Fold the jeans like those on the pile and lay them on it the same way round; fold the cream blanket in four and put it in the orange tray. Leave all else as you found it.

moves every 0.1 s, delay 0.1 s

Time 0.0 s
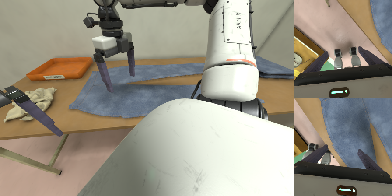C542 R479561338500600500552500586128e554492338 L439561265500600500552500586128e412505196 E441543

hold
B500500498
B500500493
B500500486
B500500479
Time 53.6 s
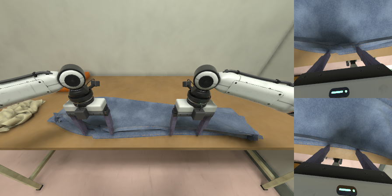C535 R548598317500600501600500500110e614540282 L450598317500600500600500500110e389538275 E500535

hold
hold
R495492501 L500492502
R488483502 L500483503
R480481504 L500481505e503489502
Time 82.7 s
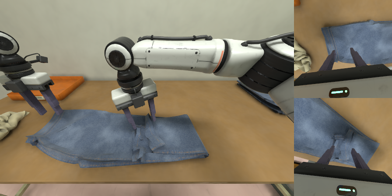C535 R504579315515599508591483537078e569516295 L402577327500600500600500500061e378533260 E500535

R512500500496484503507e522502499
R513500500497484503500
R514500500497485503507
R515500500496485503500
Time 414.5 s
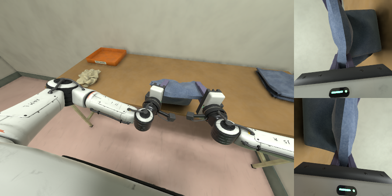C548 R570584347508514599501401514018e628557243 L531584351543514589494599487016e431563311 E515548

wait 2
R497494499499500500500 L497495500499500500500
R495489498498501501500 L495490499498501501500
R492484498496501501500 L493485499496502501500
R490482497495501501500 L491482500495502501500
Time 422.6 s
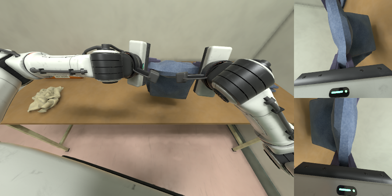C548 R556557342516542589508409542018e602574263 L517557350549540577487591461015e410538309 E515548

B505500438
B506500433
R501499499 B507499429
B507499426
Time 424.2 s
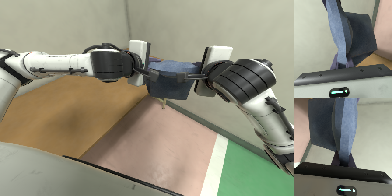C548 R556557342516542589508409542017e602574263 L518557350550541576487591460015e410538308 E515548

B505500437
R499499499 L499499499 B505500442
B504500448
L499499499 B504500454
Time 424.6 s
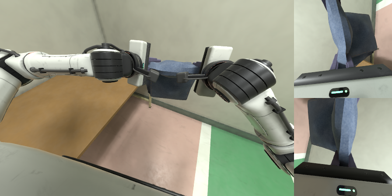C548 R556557342516542589508409542017e601574265 L518557350550541576487591460015e408538306 E515548

B504500461
R499499500 B503500468
R499499500 L499499500 B502500475
B501500482
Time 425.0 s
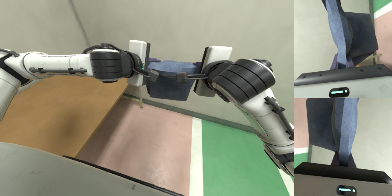C548 R556557342516542589508409542017e602574263 L517557350550541576487591460015e410538308 E515548

R499498499 B501500489
R498499500 L499499500500499500500 B502500496
B507500500
B516500501
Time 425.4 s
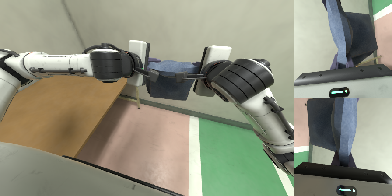C548 R556556342516542589508409541017e601574264 L517557350549541577487591460015e410538309 E515548

B527500501
R501500501 B538500501
L500500501 B546500501
B553500501
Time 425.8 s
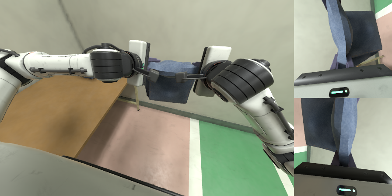C548 R556556342516542589508409542017e601574264 L517557350549541577487591460015e410538309 E515548

B559500502
B564500502
B566500502
B567500502
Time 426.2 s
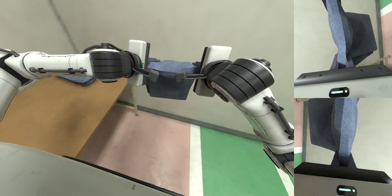C548 R556556342516542589508409542017e601574264 L517557350549541577487591460015e410538308 E515548

B566500502
B564500502
B560500502
B554500502
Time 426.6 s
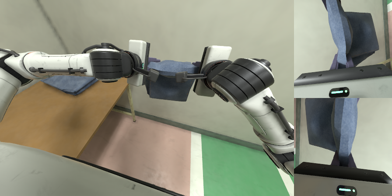C548 R556557342516543589508410542017e601574263 L517557350549541577487591460015e410538308 E515548

B547500502
B539500501
B530500501
B520500501
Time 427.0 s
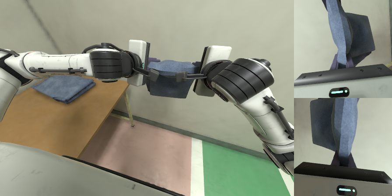C548 R556557342516543589508410542017e601574262 L517557350549541577487591460015e410538307 E515548

B509500500
hold
hold
hold
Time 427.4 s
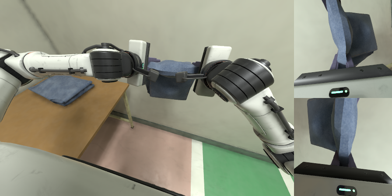C548 R556556342516542589508409542017e601574264 L517557350549541577487591460015e410538309 E515548

hold
hold
hold
hold
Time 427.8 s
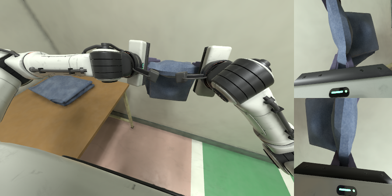C548 R556556342516542589508409542017e601574264 L517557350549541577487591460015e410538308 E515548

hold
hold
hold
hold
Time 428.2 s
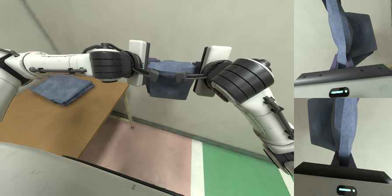C548 R556556342516542589508409542017e601574264 L517557350549541577487591460015e410538308 E515548

hold
hold
hold
hold
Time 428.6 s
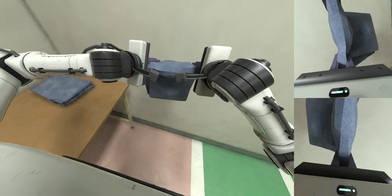C548 R556556342516542589508409542017e601574264 L517557350549541577487591460015e410538308 E515548

hold
hold
hold
hold
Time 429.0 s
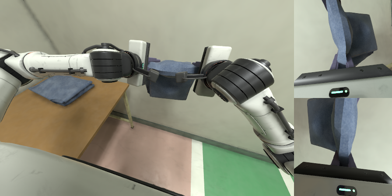C548 R556556342516542589508409542017e601574264 L517557350549541577487591460015e410538308 E515548

hold
hold
hold
hold
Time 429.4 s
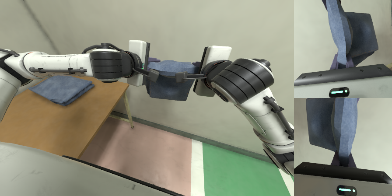C548 R556556342516542589508409542017e601574264 L517557350549541577487591460015e410538308 E515548

hold
B509500500
B522500500
B531500500
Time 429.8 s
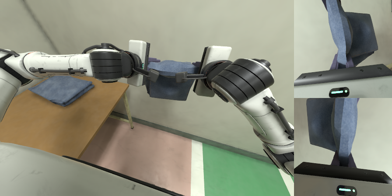C548 R556556342516542589508409541017e602574265 L517556350549541577487591460015e410538309 E515548

L501502503 B528500500
B514500501
B504500504
B502500511
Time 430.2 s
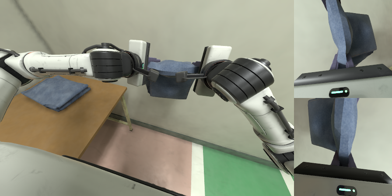C548 R556556342516542589508409542017e601574264 L517557350549541577487591460015e410538309 E515548

B506500519
B511500527
R499500501 L499500500 B515501534
B517501541
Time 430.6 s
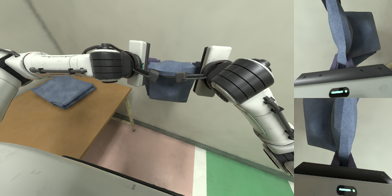C548 R556557342516542589508409542017e601574264 L517557350549541577487591460015e410538309 E515548

L498499500 B520501548
B523501554
R499499500 B525501560
B527501565
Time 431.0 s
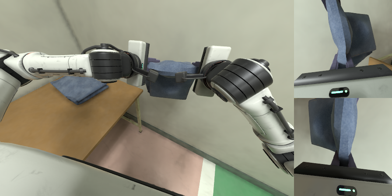C548 R555557342516542589508409542017e601574264 L517557350549541577487591460015e409538308 E515548

B529502569
L499499500 B530502573
B532502577
R499499499 B533503580
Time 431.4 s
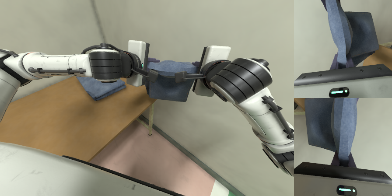C548 R555557342516542589508409542017e601574264 L517557350549541577487591460015e409538308 E515548

L500499500500499500500 B534503582
L499499500 B534503583
B534502583
B534502582
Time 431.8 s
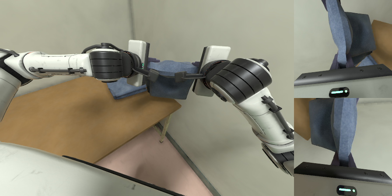C548 R555557342516543589509410542017e602574259 L517557350548541577487590460015e412538309 E515548

B534503581
B533503579
B532502577
B530502574
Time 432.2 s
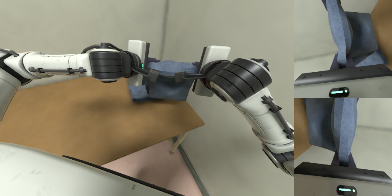C548 R555557342516543589509410542017e601574264 L516557350548541577487591460015e410538308 E515548

B529502570
B527502565
B525501559
L501499499 B522501554
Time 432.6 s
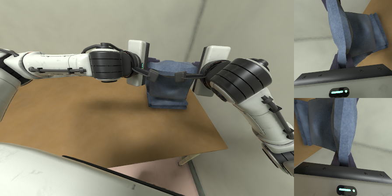C548 R555557342516543589509410542017e602574260 L516557350548541577487590460015e412538309 E515548

B519501548
B517501541
B514500534
R501499499 B511500526
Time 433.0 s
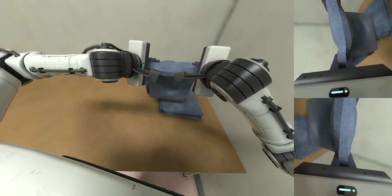C548 R555557342516543589508410542017e601574264 L517557350548541577487590460015e410538308 E515548

L501498499 B508500519
B505500511
R501499498 L501498499501501499500
hold
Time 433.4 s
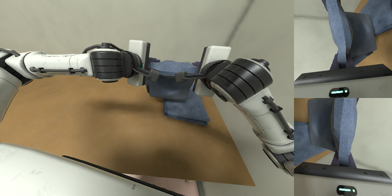C548 R555557342516543589509410542017e601574263 L517557350549541577487591460015e411538308 E515548

hold
hold
hold
hold
